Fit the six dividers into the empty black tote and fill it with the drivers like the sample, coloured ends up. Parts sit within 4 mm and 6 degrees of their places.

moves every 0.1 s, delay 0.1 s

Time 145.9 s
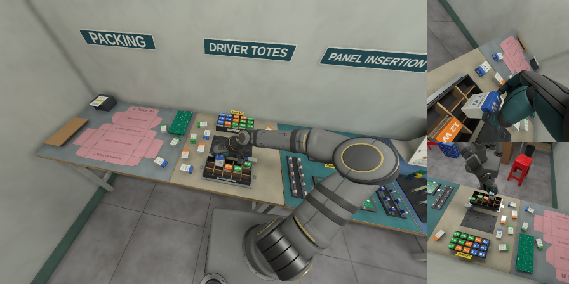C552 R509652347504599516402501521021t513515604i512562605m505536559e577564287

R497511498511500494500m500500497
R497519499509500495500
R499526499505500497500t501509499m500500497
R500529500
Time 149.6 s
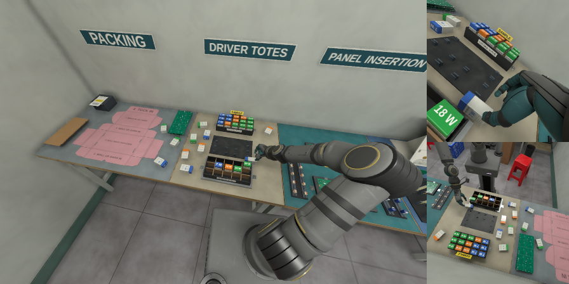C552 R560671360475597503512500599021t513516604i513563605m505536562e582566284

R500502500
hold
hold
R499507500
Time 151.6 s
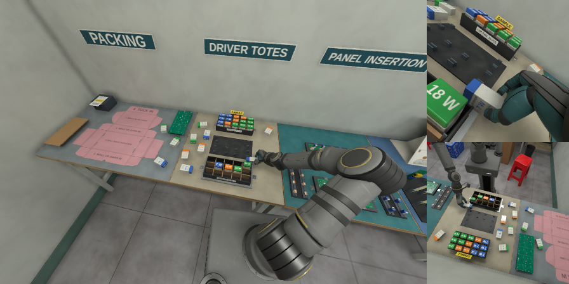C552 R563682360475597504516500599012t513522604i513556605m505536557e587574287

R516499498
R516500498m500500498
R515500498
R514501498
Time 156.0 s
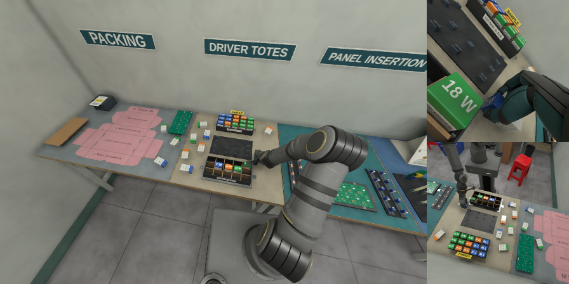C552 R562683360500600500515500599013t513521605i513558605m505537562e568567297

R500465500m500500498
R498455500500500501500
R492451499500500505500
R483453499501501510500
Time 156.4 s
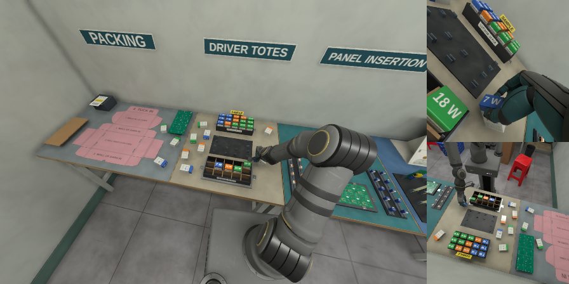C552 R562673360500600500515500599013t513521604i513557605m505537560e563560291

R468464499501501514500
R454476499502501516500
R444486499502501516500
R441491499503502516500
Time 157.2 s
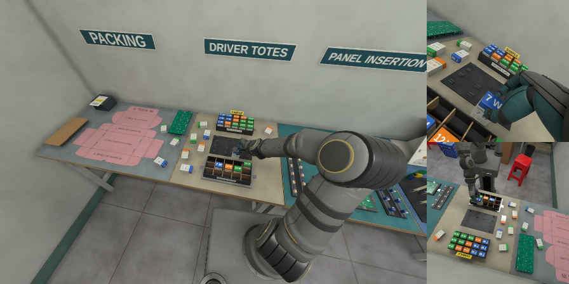C552 R530656359468594506518500598013t513521604i513557605m505537560e561553282

R442493499503501516500e511513517
R445494499503501515500e511515520
R455495499502501513500e510515519
R467496499502501509500
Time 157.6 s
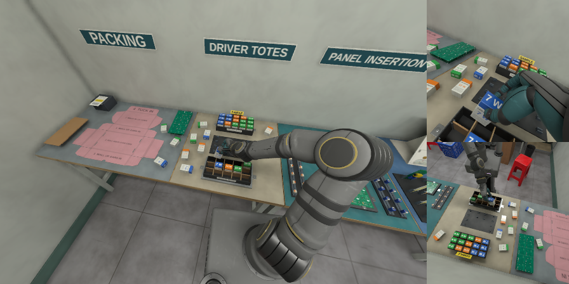C552 R509653359450586510519500598013t513521604i513557605m505537560e564557287

R482497499
R493499500501500502500
hold
R501500500500500501500
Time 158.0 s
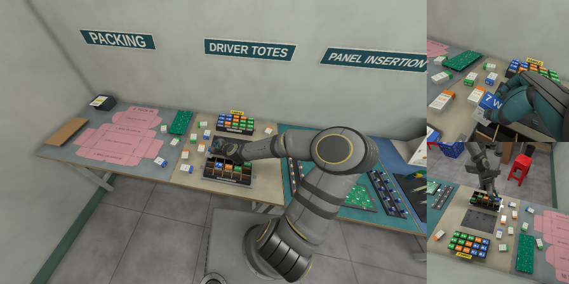C552 R500652359444582512520500598013t513521604i513557605m505537560e565560291

R501499500
hold
R501500500500500499500t500505499i501496499
R500501501499500494500t500508499i501492499m500500498
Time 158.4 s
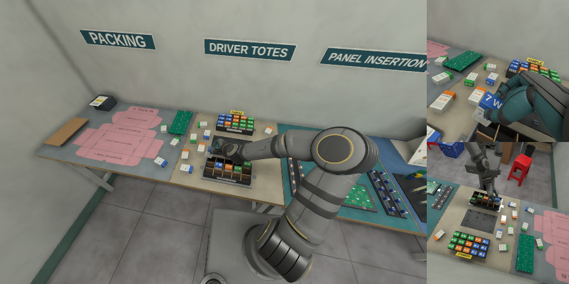C552 R500652359443582512520500598013t513521604i513557605m505537560e565560291

R500501501498500488500t500509498i501492498m500500497
R499501501497501480500i501492498
R498501502497501475500t501508498i501492498m500500497
R497506502498501479500
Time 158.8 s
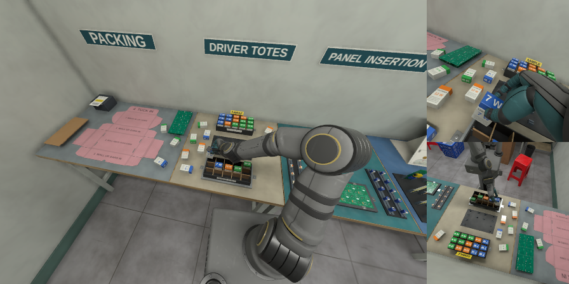C552 R500654359454588510521500598012t512522604i513556605m505537557e555556289

R498515501499500486500m500500498
R501525500m500500498
R502529500
R500529500e507519526
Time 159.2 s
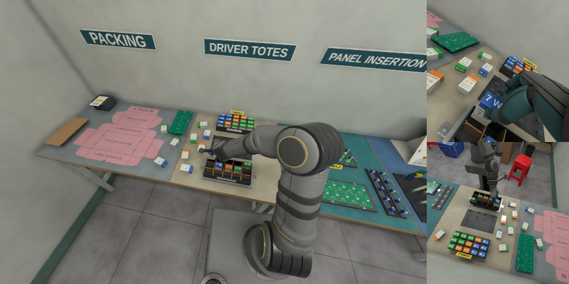C552 R500658359472596508521498598012t512522604i513556605m505537555e544556290

R500528499m500501499e507520524
R500525499e506519521
R500521499t501506499i500494499e504516517
R500513500t500502500i500498500
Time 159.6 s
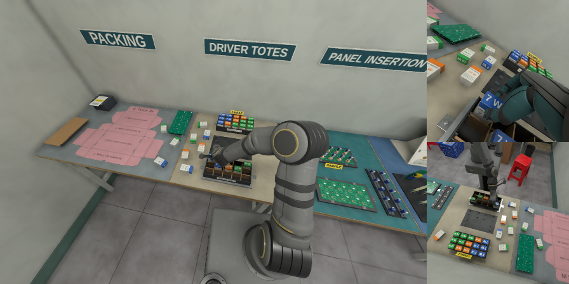C552 R500668359473596508521497598012t512522604i513556605m505538553e546562299

Rt500499500i500501500m500499501
Rt500499500
Rt500499500i500501500
hold
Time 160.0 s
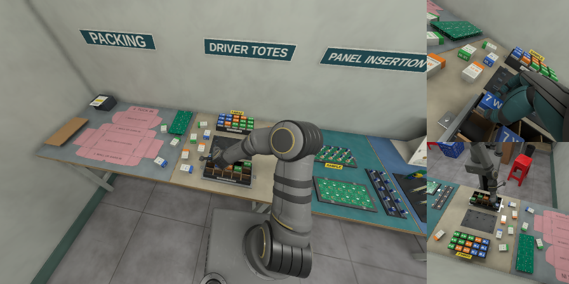C552 R500672359472596508521497598014t512520605i513558605m505537554e547565302

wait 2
R497490499499500497500
R491482497498500494500t500499500i500501500
R476480492498500491500t500493500i500507500m500500502
R462486486497500490500t500488500i500511500m500500505
R450495481497500489500m500500505
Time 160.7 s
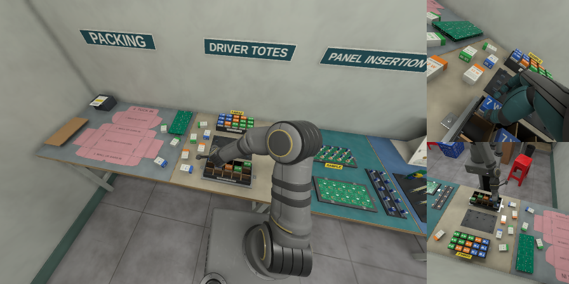C552 R497667358478597507521498598017t512519605i513560606m505537554e542561298

R446502479497500489500m500500505e468515510
R448511479497500489500m500500504
R455519482496500490500i500501500
R468525487497500491500
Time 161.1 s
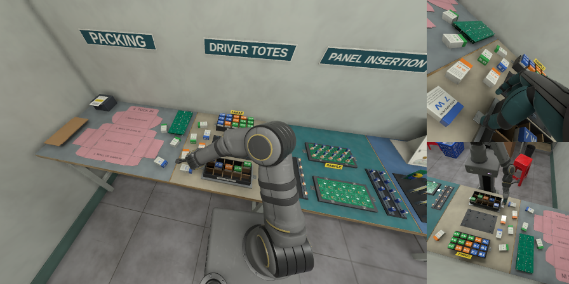C552 R479667351491600503520498598031t512509605i513569606m505536561e531565300

R481526492498500494500
R493518497499500496500
R498509499
R501502500500500500500
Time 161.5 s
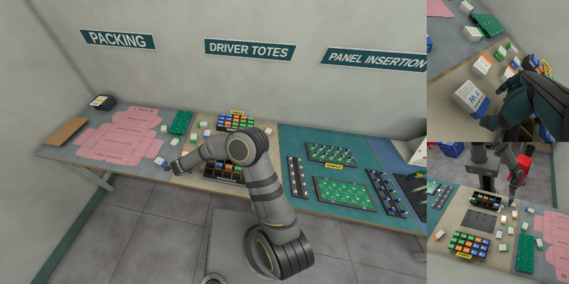C552 R470676347500600500520500598032t512508605i513570606m505537562e522574305

hold
hold
R501507501
R501515502500500501500t500503500i500498500
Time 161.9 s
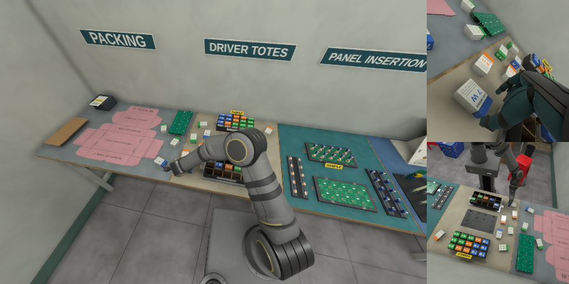C552 R470676347501600500520500598032t512508605i513570606m505537562e522575305

R501521502
R501520501i500498500m500500499
R501513500t500504500i500496500m500500501
Rt500504500i500495500
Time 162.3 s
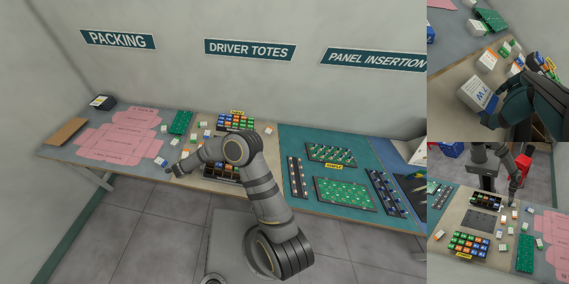C552 R470682348500600500520500598029t512511605i513568606m505537562e520578307

Rt500504500i500495500m500500501
Rt500504500i500494500
Rt500504500i500494500
Rt500501500i500497500
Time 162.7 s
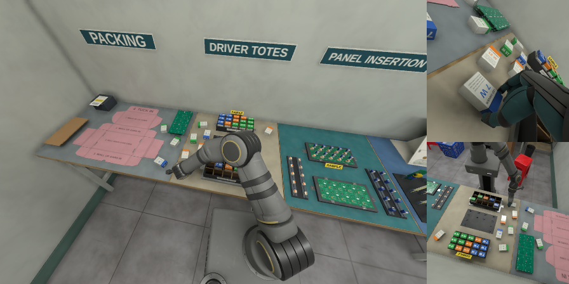C552 R470684348500600500520500598022t512514605i513562606m505537563e519579307

Rt500502499i500498499m500500498
R501498500
R501488500m500500498
R501475500m500500498
R501459500
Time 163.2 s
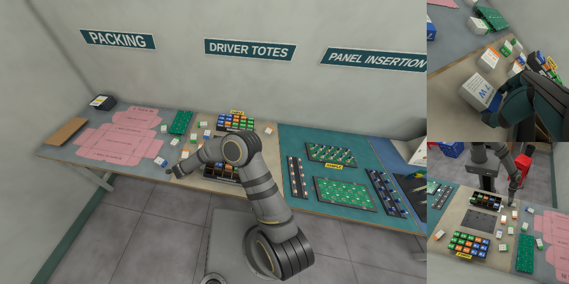C552 R470682348500600500520500598022t512514604i513562605m505537561e520579307

R502450500500498499500
R506449501500489497500
R511454501499477494500
R517467501500467492500
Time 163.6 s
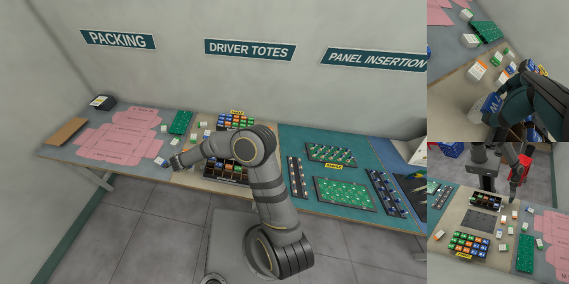C552 R471666348502600500513499599022t512514604i512562605m505537559e525569302

R521478501501462490500
R524487501502460489500
R525490501503459489500
R526491501504459490500
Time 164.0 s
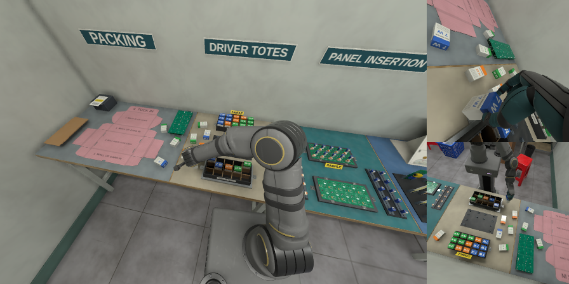C552 R479658348513599505468499595022t512514604i512562605m505537559e534560295

R526491501505459491500
R526491501507459492500
R526491500508459493500
R527493499508459494500
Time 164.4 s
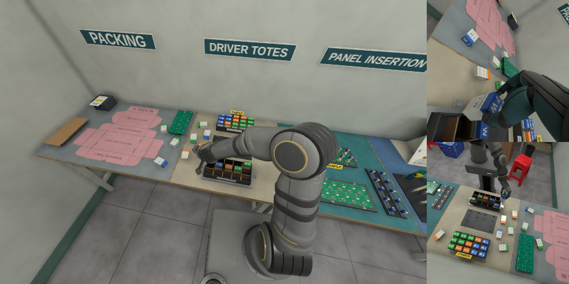C552 R487655349518596520426499567022t512514604i512562605m505537559e541554288

R526493499508461495500
R523494500507468496500
R517494501506476498500
R510496501504486499500
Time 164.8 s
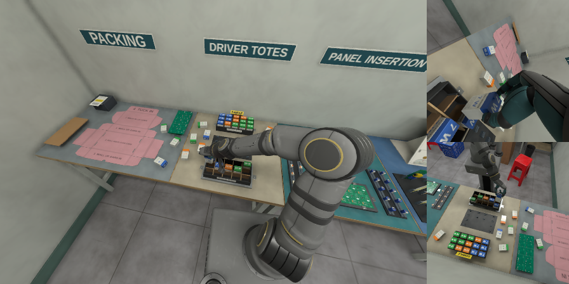C552 R495652349511593536404500529022t512514604i512562605m505537559e554554286

R505498501
hold
hold
hold
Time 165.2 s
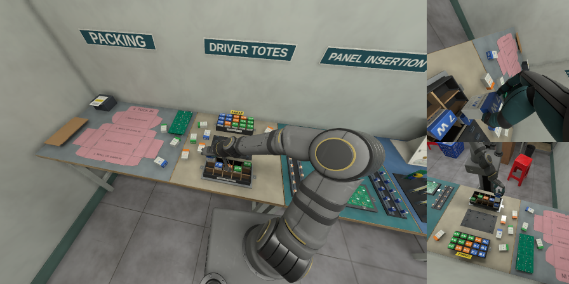C552 R497652349508592539402500520022t512514604i512562605m505537559e560556286

R500501501493501500500t500506500i501494500m500500499
R499503502488502500500t500508499i501492499m500500497e473494501
R498509503485502500500t500509499
R498515502488501500500t500509499i501491498m500500497
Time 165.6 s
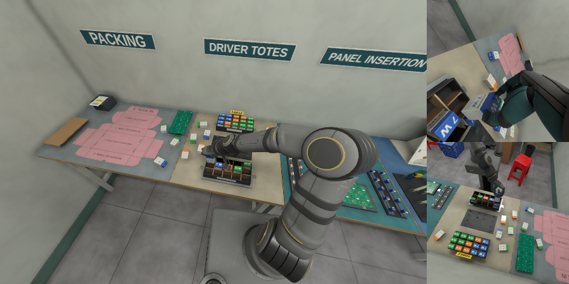C552 R497653349509595531402502522021t512515604i513561605m506537558e556555286

R500523501492501499500m500500497
R500528500
R500530500t501509499m500500498
R501529500
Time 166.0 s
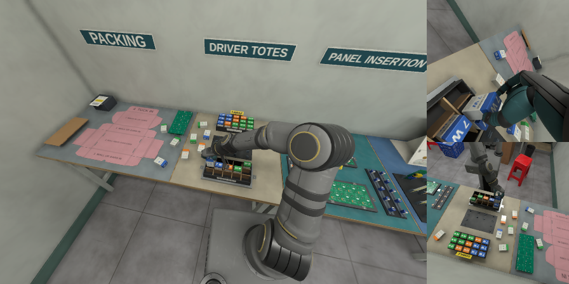C552 R496661349510597522403505522021t512515604i513561605m506537554e552557292

R501526500
R501522500t501507499i501494499m500501499
R501514500t500502500i500498500m500501500
Rt500499500i500501500m500500501
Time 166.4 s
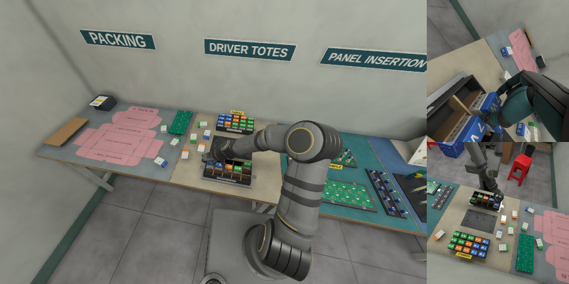C552 R496670349510597522403505522022t513515604i513561605m506537553e555564299

Rt500498500i500501500m500499501
Rt500498500i500502500
hold
Rt500499500
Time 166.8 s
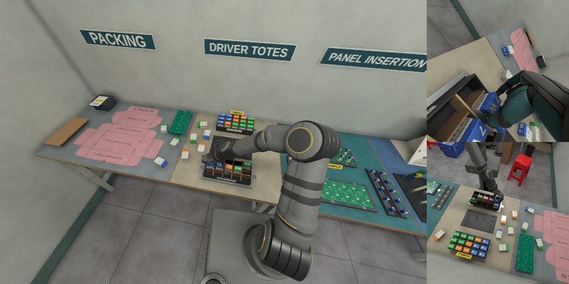C552 R497671349510597522403505522024t512513605i513563605m506537554e556565300

R500500500
hold
hold
hold
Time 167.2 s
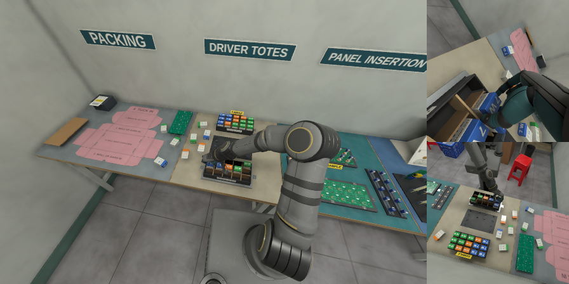C552 R496671349510597522403505522025t512512604i513564605m506536554e556565300

R500490504502499501500
R500482510504499501500t500497500i500502500
R498480526505499500500t500495500i500506500m500500503
R495486542505499500500t500496500m500500505
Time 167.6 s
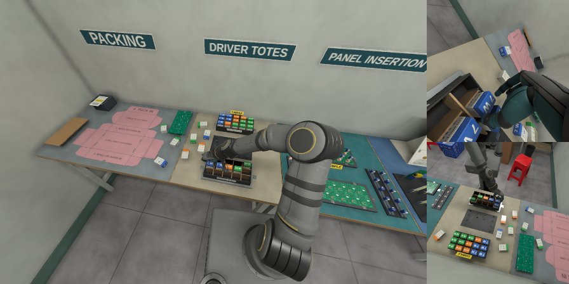C552 R496668352509597525402503522027t512511605i513565605m506536554e556564299

R493493556505499500500t500498500m500500505
R493498562505499500500m500500505
R493501563505499500500
R492503564505499500500
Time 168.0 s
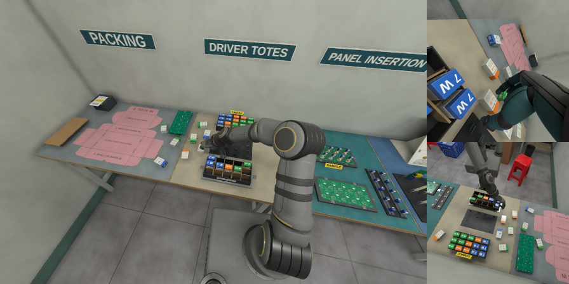C552 R494665371509595530402503521032t512508605i513570605m506536560e550567303

R493504563505499500500m500500501
R493506562505499500500e477540524
R494511558506499500500e478545522
R494517551506499501500
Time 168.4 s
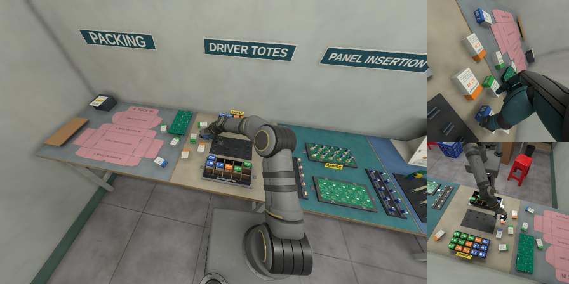C552 R491667393509593535402502519032t512508604i513570605m506536562e543579312

R496524537506500501500
R498527523505500501500
R500520510
hold
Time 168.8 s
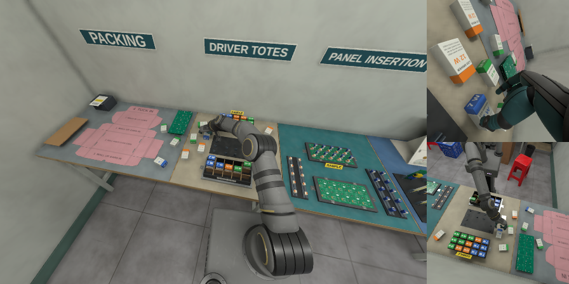C552 R490675405508591540402500519032t512508604i513570605m506536562e537595318

R501501501501500500500
hold
hold
R500508500
R500516500t501503500i500497500
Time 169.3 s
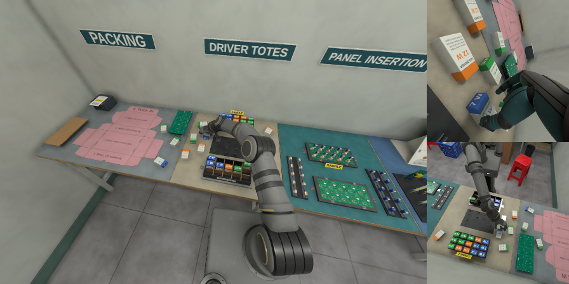C552 R490676406508591541402500519032t512508604i513570605m506536562e537597319

R500523500t501505500i500495500
R500521500t500505500
R500514500t500505500i500495500
Rt500504500i500495500
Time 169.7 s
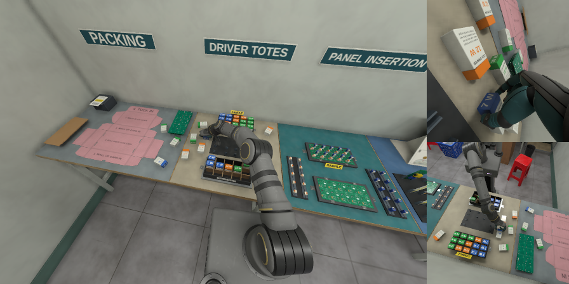C552 R490684406508591541402500519025t513512605i513565605m506536562e537603320

R501501500t500504500i500495500
Rt500499500i500499500
Rt500502500i500497500
R501498500m500500499
R501488500t500504499i500496499m500500498
R501475500
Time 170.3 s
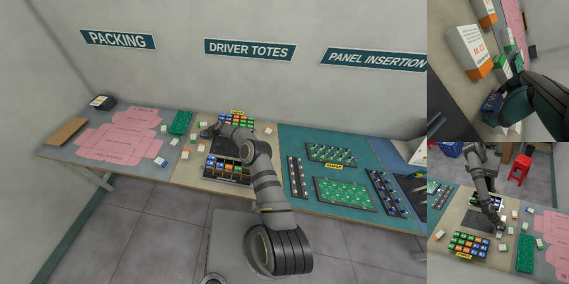C552 R490684406508591541402500519022t513514605i513562606m506536562e537604320

R500459500
R501450499500503500500t500503500
R502449495499512500500m500500499
R504456489498523500500
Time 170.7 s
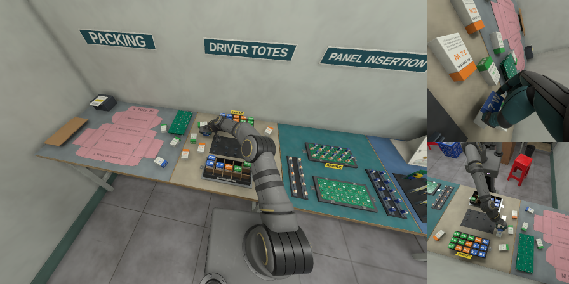C552 R490673406508591541402500519022t513514604i512562605m506536560e537595318

R505469484496533501500
R508482480496539502500
R510491479496542502500
R511494478497543502500
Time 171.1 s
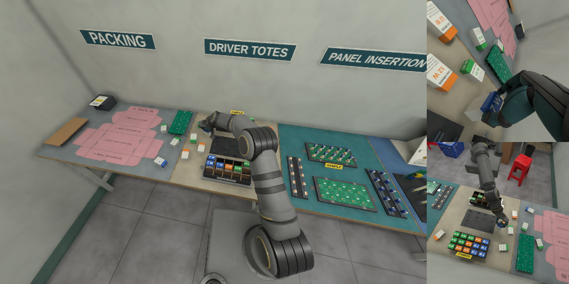C552 R491661401520592533414500551022t513514605i512562605m506536559e530579310

R511494479497543503500
R511493479498543503500
R511493479499543503500e435522457
R510493479499543503500e442531460
